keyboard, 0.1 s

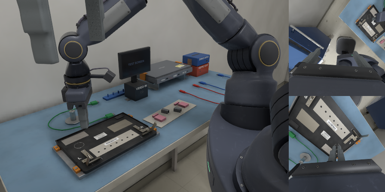R -183 334 571, 0 100 1, 5 1 -100, 5. L -81 44 268, 0 100 0, 21 0 98, 110. Base. Camera 435, -1 40 92, 100 2 0

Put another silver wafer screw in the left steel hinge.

R> d3 f6 s15 e4 x4
